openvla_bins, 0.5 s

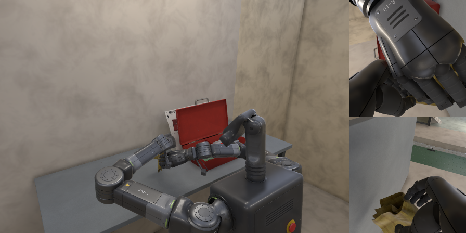R -37 244 1244, -48 23 85, -82 21 -52, 50, tips 15 14 124, 21 79 125, 4 80 125, -12 80 121, -28 82 109. L -65 161 1255, -48 24 84, -82 20 -53, 0, tips 13 -36 125, 17 -51 125, 2 -48 125, -12 -47 122, -28 -49 109. Base. Camera 782, -1 -94 -34

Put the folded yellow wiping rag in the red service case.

125 129 133 128 128 128 133 128 128 128 128 128 128 128 128 128 128 128 128 128 128 128 128 128 128 128 128 128 0 128 128 128 128 128 128 128 128 128 128 128 128 128 128 128 128 128 128
